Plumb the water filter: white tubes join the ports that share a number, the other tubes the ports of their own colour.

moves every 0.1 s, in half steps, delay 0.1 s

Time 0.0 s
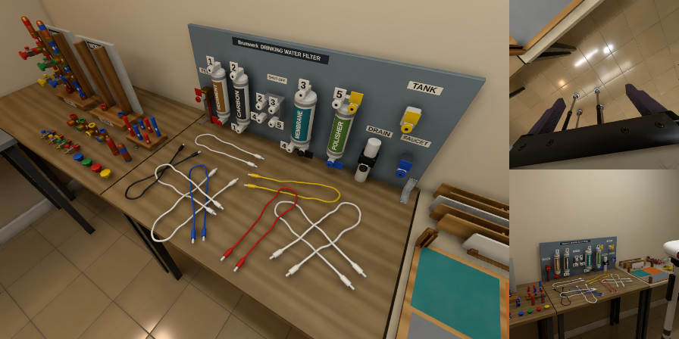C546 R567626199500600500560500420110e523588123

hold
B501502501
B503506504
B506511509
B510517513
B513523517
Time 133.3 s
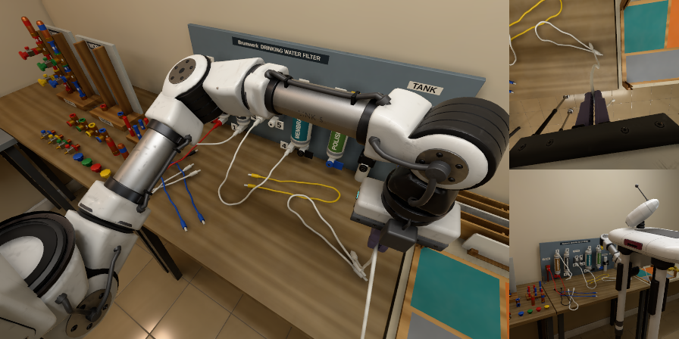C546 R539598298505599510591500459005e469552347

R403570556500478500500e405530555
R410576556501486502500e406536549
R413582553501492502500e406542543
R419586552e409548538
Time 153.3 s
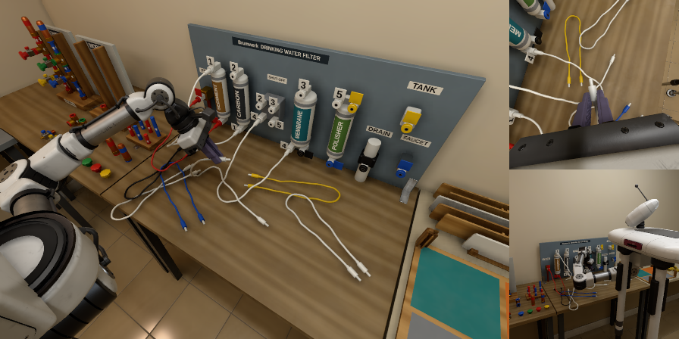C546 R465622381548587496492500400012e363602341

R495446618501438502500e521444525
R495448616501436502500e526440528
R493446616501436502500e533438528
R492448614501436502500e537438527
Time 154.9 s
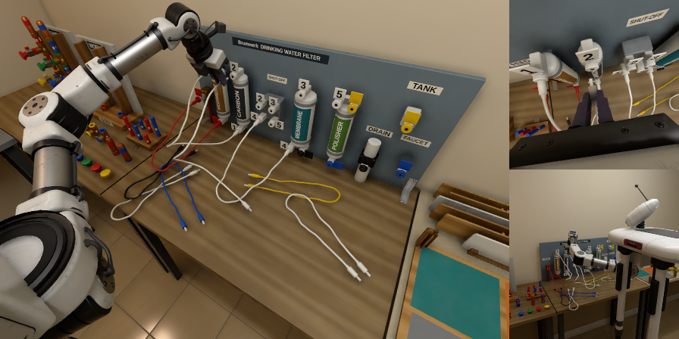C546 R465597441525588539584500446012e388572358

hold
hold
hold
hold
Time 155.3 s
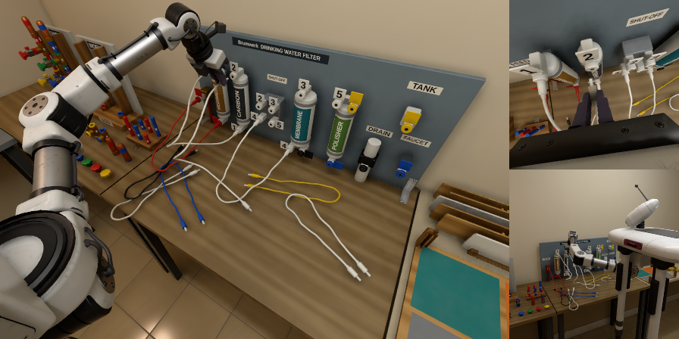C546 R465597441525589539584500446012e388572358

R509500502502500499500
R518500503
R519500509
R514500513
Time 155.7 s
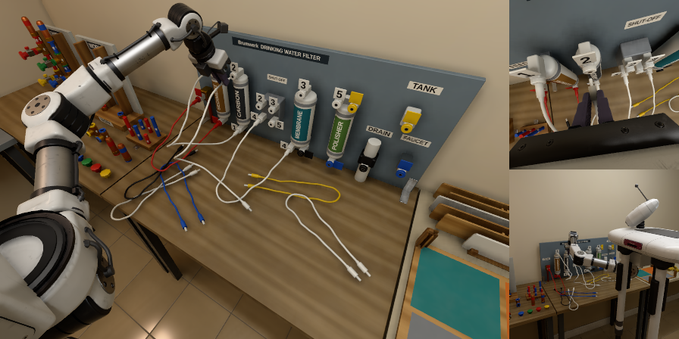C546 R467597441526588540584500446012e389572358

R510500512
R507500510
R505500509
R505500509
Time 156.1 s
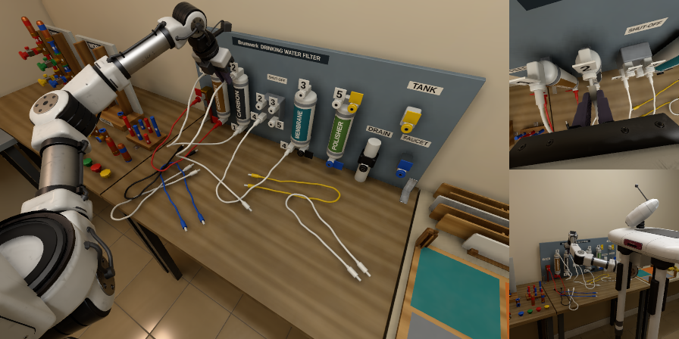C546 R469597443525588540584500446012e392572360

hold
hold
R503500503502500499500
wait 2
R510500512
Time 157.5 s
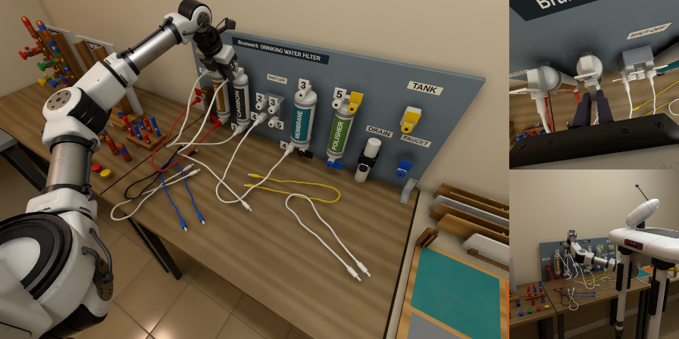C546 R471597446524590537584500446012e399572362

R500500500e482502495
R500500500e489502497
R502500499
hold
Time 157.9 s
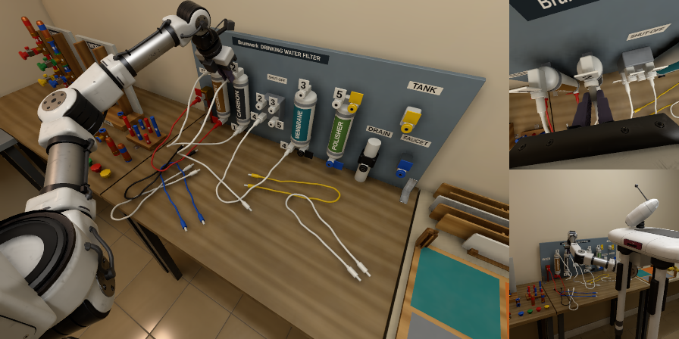C546 R471597446525588540584500446012e396572361

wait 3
R501500498
hold
hold
R501500498500500500513
hold
hold
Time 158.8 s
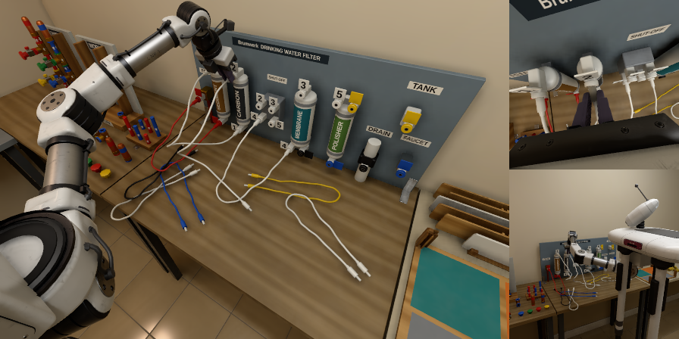C546 R471597446525588540584501446012e396572361

hold
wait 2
R497486490500504500500
R494464472500508500500
R500456446501520498500
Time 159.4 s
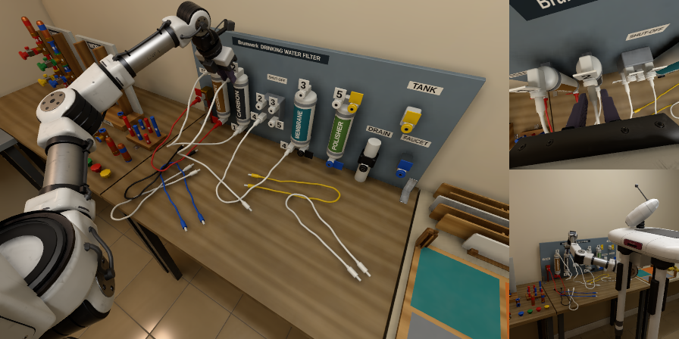C546 R471597445526588540584500446025e395571361

R512470416503538497500e451504480
R525502396503554497500e445526480
R532530391503558497500e447542481
R533554393503556495500
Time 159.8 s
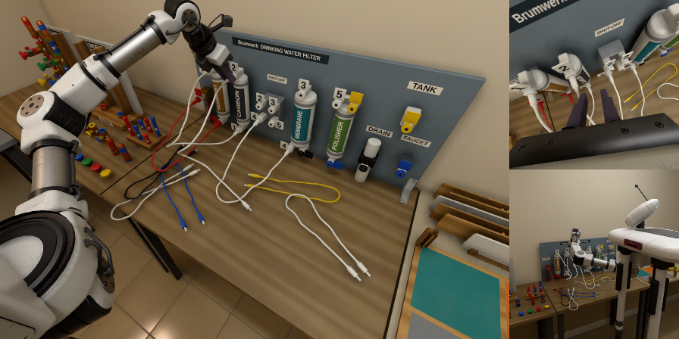C546 R473591430536587535569501428025e387572357

R531566396503554495500
R527576397501552496500
R524582398501550496500
R522584400499550496500e475570484
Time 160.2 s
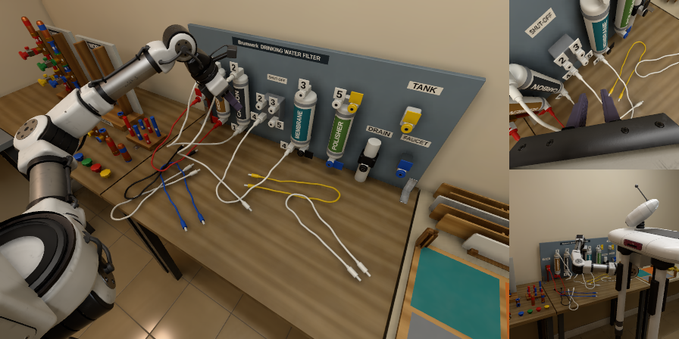C546 R479603410548585521538501408025e378585354

R520584401499548496500e481570483
R519586403499548496500e487570483
R515588405499548496500e491572482
R512592408499552498500e498568484
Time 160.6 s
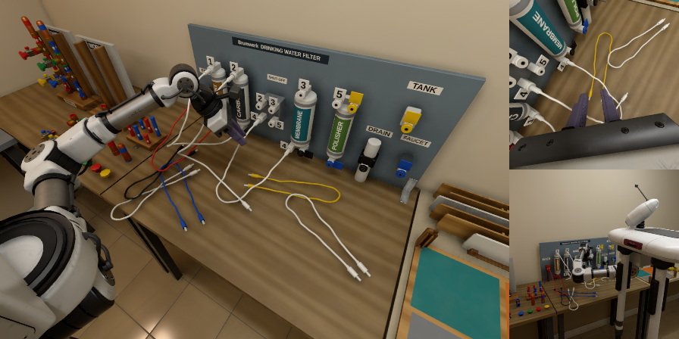C546 R484620390555583503505501400025e374600351

R508590411500554500500e503560487
R505588420501558502500e510548493
R496582435502564506500
R489570460505568509500
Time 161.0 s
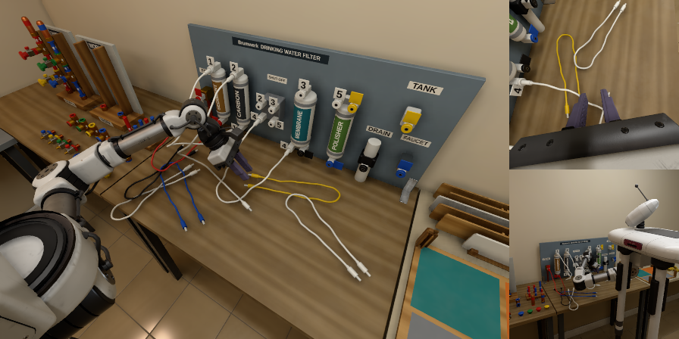C546 R486638372553583483469501405025e374612348

R482558486508568512500
R481546505510558512500
R484538511507542509500e526488520
R490526509503526503500
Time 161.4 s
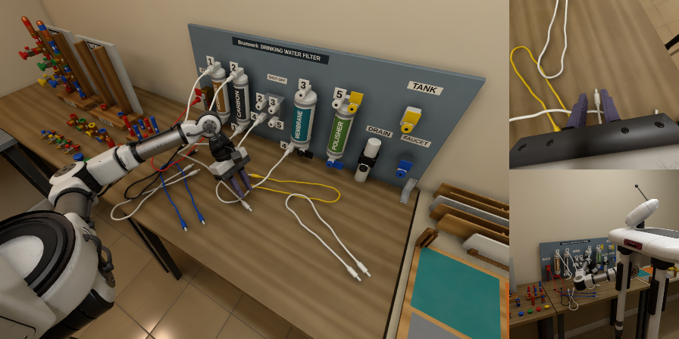C546 R483651367535588467430500428025e381615351

hold
hold
hold
hold
hold
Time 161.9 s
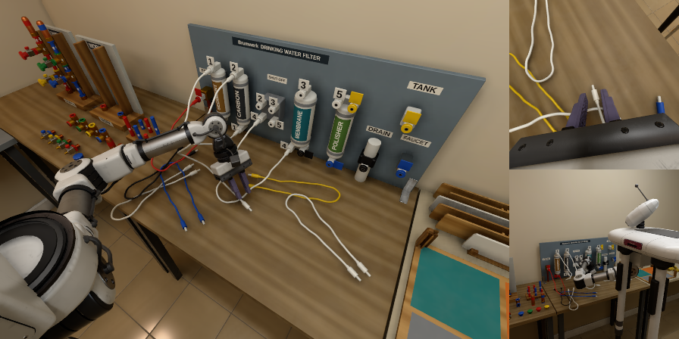C546 R481654368529588464422500437025e383614353

R500514500510494508500
R500530500519488516500
R501548502519488516500
R501556502511492511500
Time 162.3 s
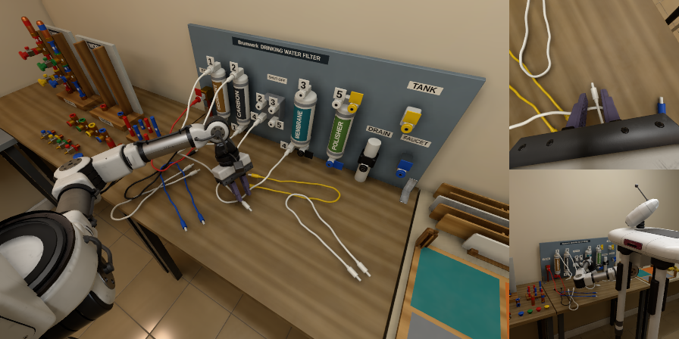C546 R481658368525593472426500433025e382613353

R501554502
R500542500e501514496
R498524501e499504498
hold
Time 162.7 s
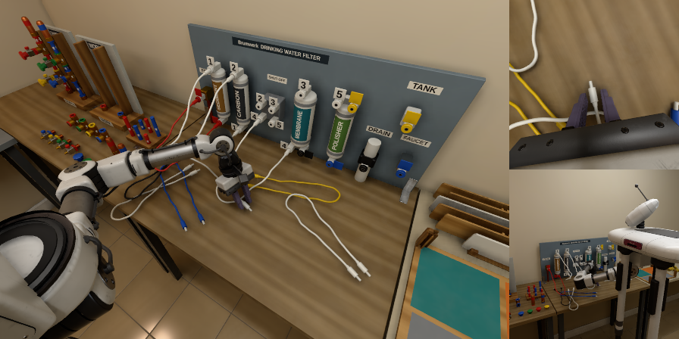C546 R481667368523594476427500432025e383615353

hold
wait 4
R501502502
R501506502
R501508502
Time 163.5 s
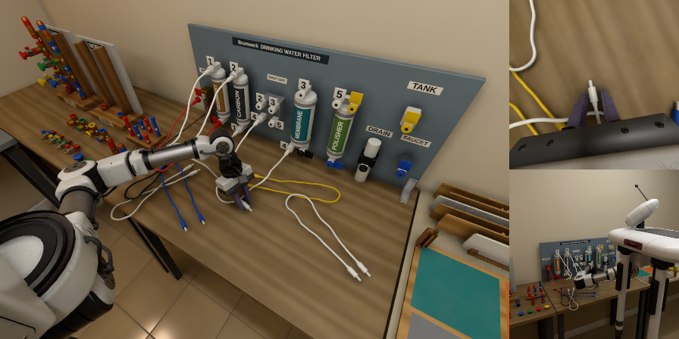C546 R481668369523594476427500432025e383615353

hold
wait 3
R500500500500500500475
hold
hold
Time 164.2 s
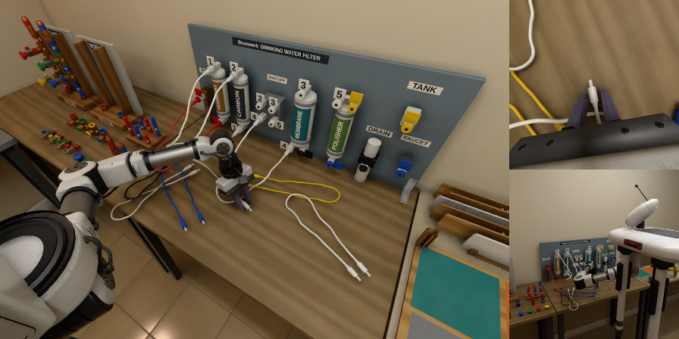C546 R481669369523594476427500432025e383616353

hold
hold
hold
R499486498501494502500
R501462498502482501500
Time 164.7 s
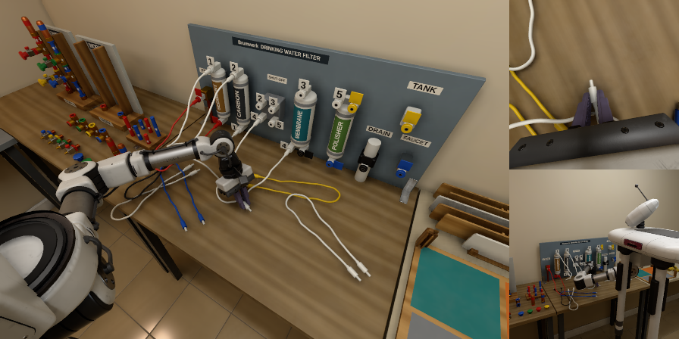C546 R481669369523594476427500431012e383616353

R504442499502462501500
R504438501500442500500
R508438512498430499500e480478495
R510438530499426496500e487474499
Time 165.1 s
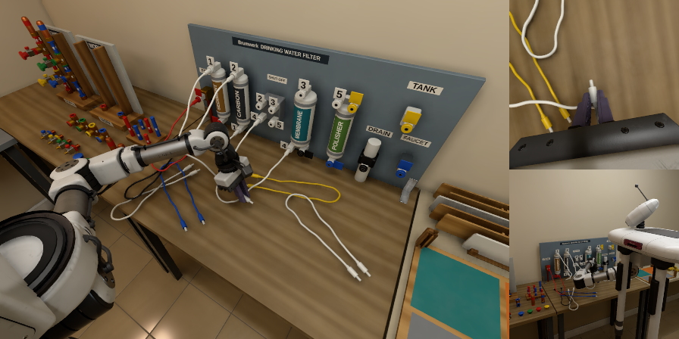C546 R482658369528595485451500413012e381613352

R514434550498426494500e495474504
R516430566497430490500e500476506
R516426581499432488500
R515428591501436487500
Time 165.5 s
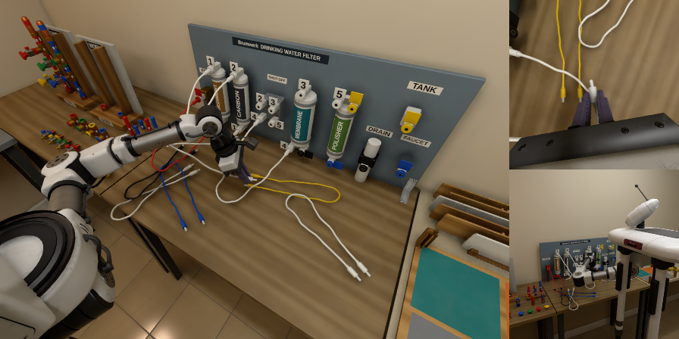C546 R485644380537593500499500400012e379608352

R513430598503436487500
R509434601505438486500e516470514
R503438601506436486500e514466513
R497442602507434488500e514464513
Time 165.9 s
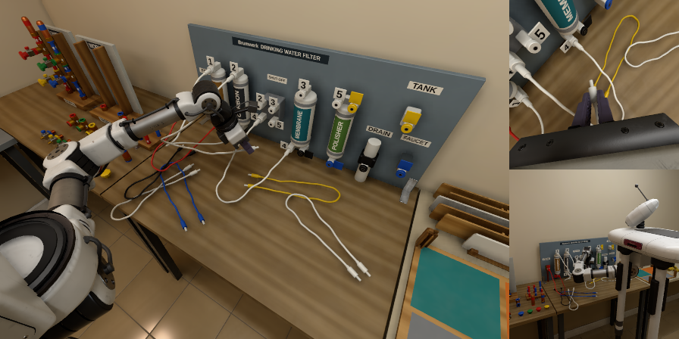C546 R487630399541589519541500409012e382602355

R495450601508434490500
R495458601508436492500
R497468588507448494500
R504480567505464496500
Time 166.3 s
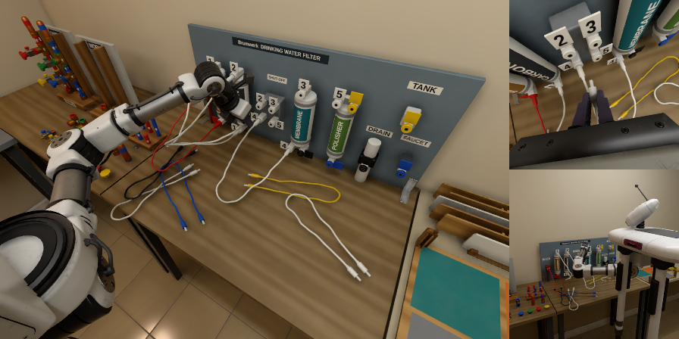C546 R486621420534585540577500436012e386596358

R508490543504480499500
hold
hold
hold
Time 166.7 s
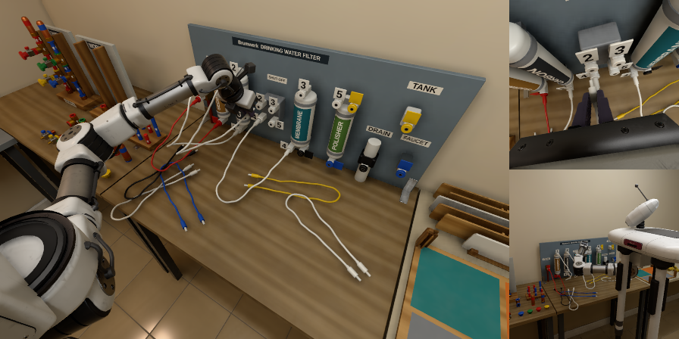C546 R487619427529584546584500446012e392593361

hold
hold
R500500500
hold
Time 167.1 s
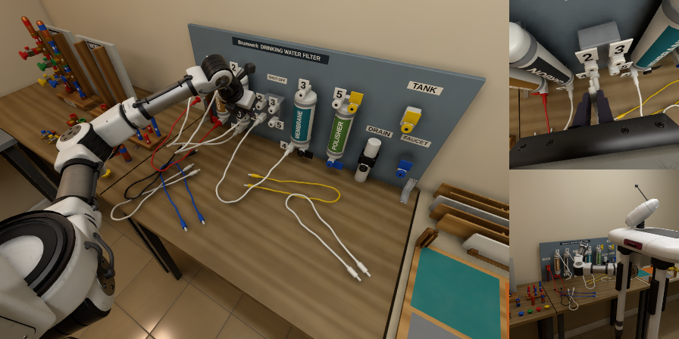C546 R487619427529584546584500446012e392593361

hold
hold
R507502502
R514502506498498501500e519490507
R517502510e521488509
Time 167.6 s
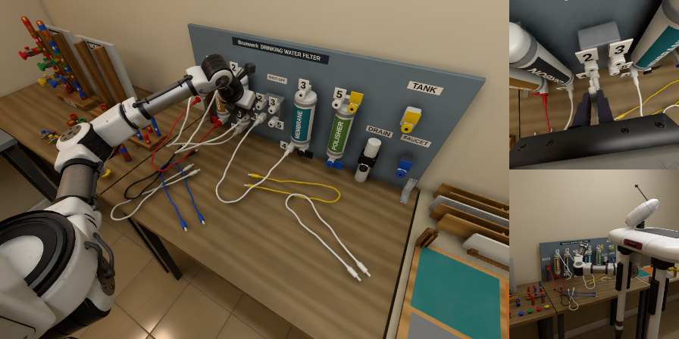C546 R487619427530584546584500446012e392593361

R512500513
R508502512
R508498512
R508500508
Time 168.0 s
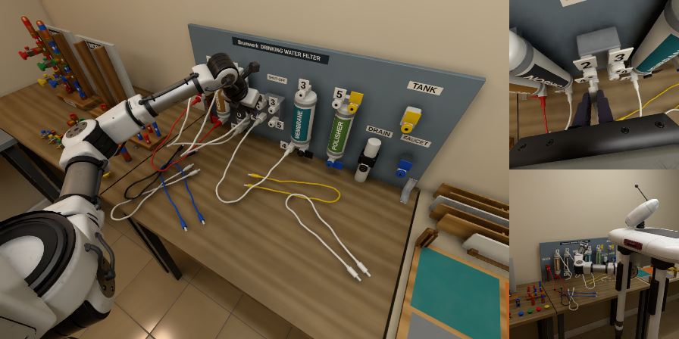C546 R490619430529584545584500446012e395592362

R507500509
hold
hold
hold
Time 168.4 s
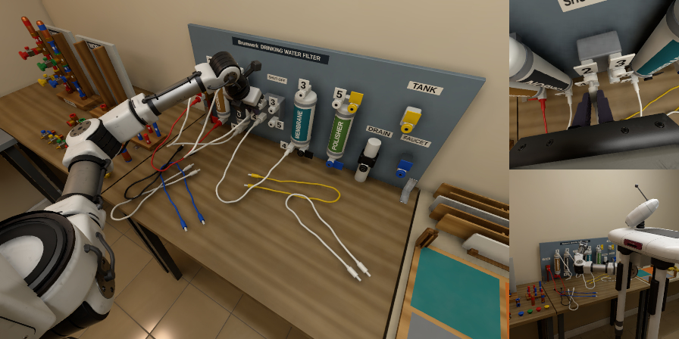C546 R491619431529585545584500446012e397592363

R507500510
R512500522
R518500528
R518502528502500499500
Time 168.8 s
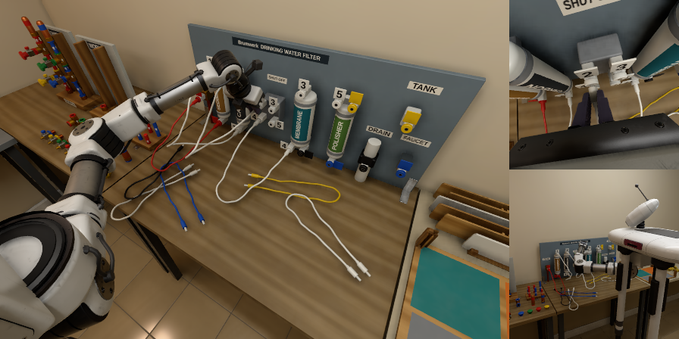C546 R492619432528585544584500446012e399592363

R518502526
hold
R509502516
R502502508
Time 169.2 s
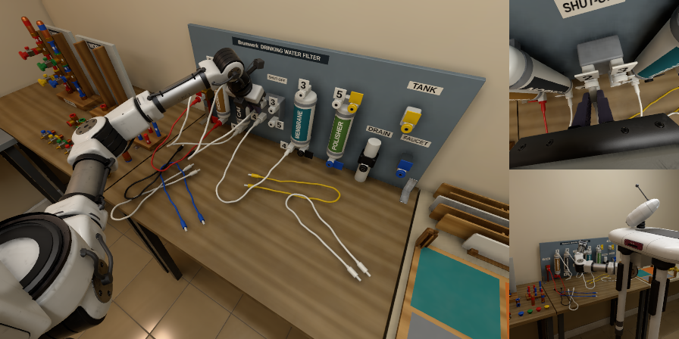C546 R492619433528586543584500446012e401591364

R501502502
R498500499e489498497
R499500498
hold
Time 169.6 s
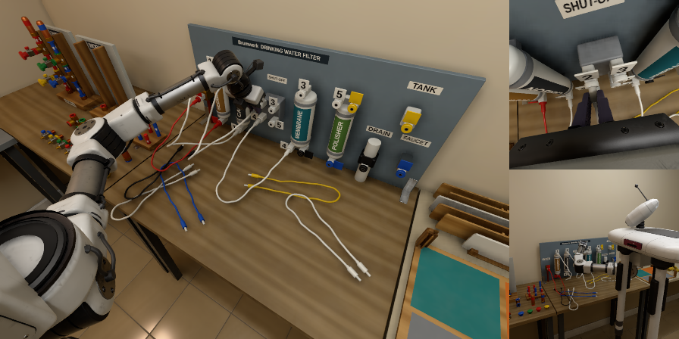C546 R492619433529584545584500446012e399592364

R499500498
hold
hold
R497500497500500500513
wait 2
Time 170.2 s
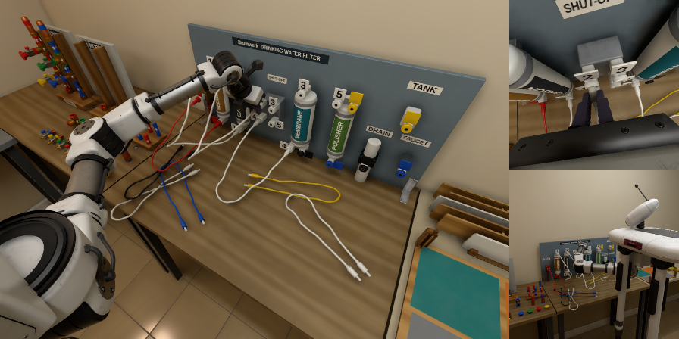C546 R492619433529584546584500446012e399592364

hold
R500500500
hold
R502486491500504500500
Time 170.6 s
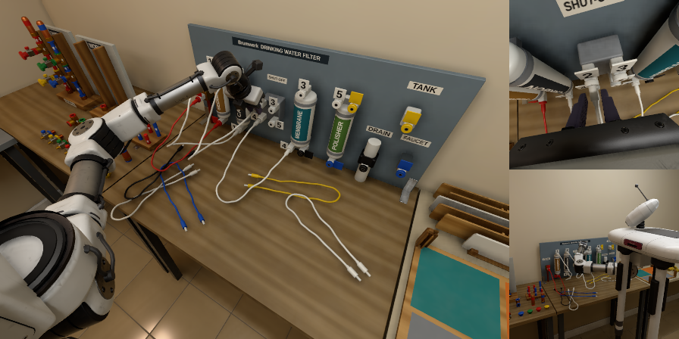C546 R492619433529584546584500446025e399592363

R503460472500510500500
R520448447502522499500
R548458420502540499500e496488499
R572482401502554499500e507500502
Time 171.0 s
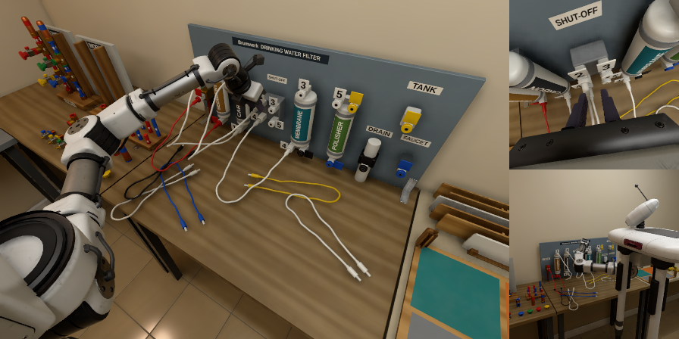C546 R495612426534584543578500438025e397590363

R581506395500560500500e518516505
R578524391498560501500e522526506
R573534389498558501500e524532506
R570538385498556501500e531532506
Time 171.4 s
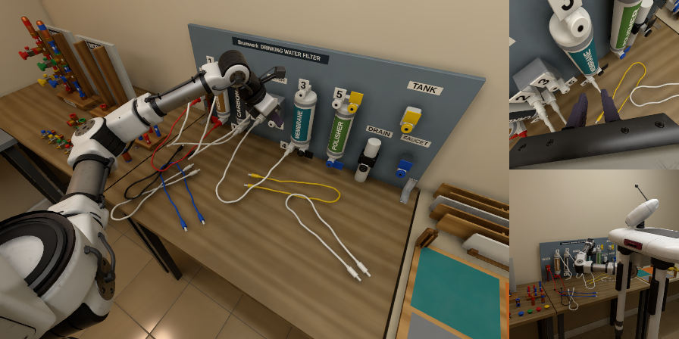C546 R510614405547584526547501412025e400592364

R567542384499554502500e535528507
R564544385499554504500e541526507
R562546385499554504500e550528507
R562546385499552504500e554528506
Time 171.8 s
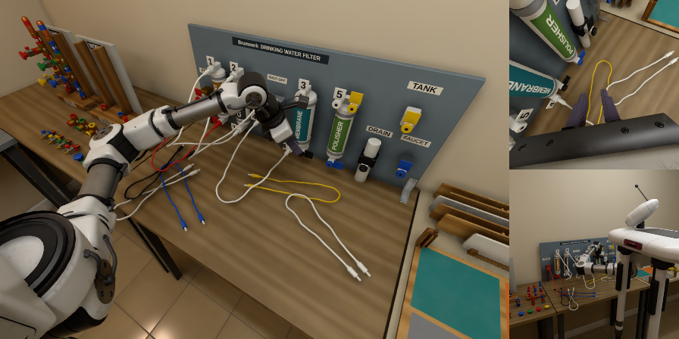C546 R524622381552585507511501401025e407598365

R560548386499552504500e557526505
R560548386499552504500e563524503
R560548388499552502500e571522501
R560548386501552502500e581518498
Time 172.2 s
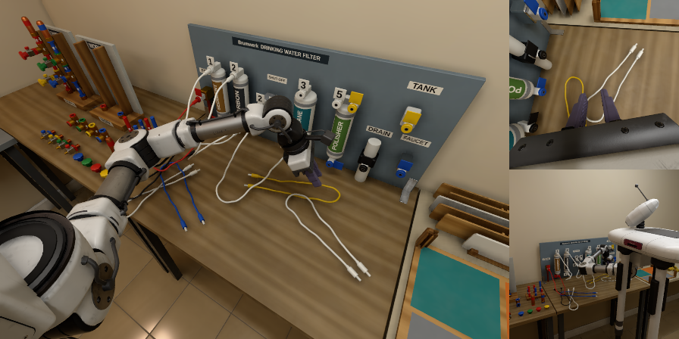C546 R536632358548587488475500403025e418603366

R560546388501552504500e584516495
R558546388501552504500e590518489
R559548390502552501500e595518484
R556552393502552501500e596520478
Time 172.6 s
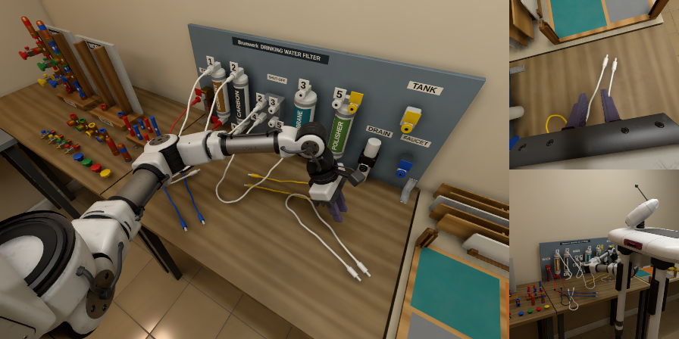C546 R548641336539588472442500419025e435606365

R553552400502554501500e596516473
R542550420501548502500
R527544447500538500500
R513530473500524500500
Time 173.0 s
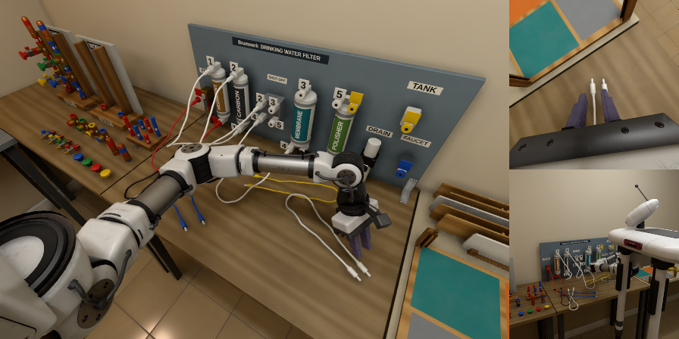C546 R558652318526589462417499444025e454610360

hold
hold
hold
R500500500
hold
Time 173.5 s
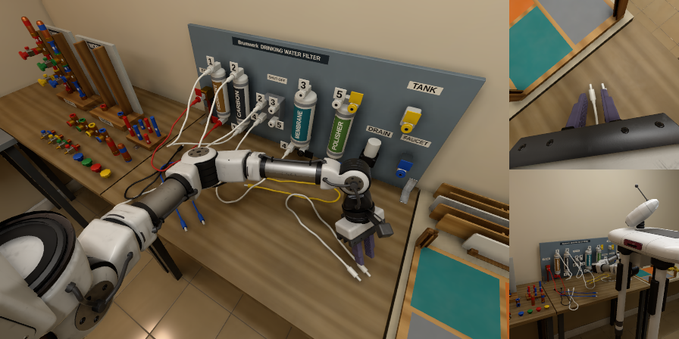C546 R559654316523589460414500450025e458612358

hold
R508518506500502500500
R513538511500504500500
R513554511500504500500
R508558506e504522491
R505552503e500518494
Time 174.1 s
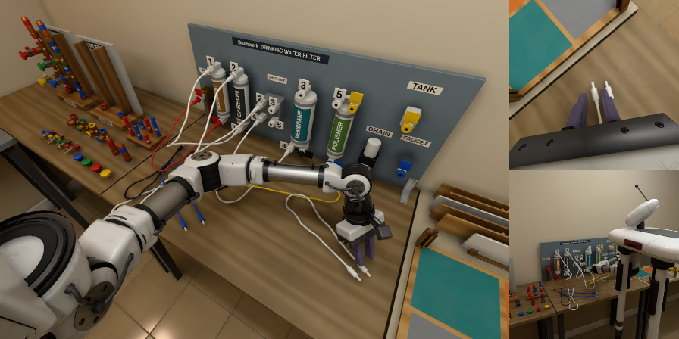C546 R561661317522589460413500452025e459615357

R502542501
R500524500
R500508500
hold
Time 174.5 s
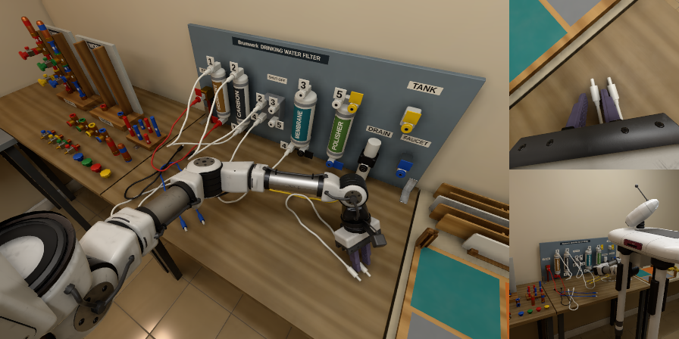C546 R561669317522589460412500452025e460618356

hold
hold
R500502500500500500475
hold
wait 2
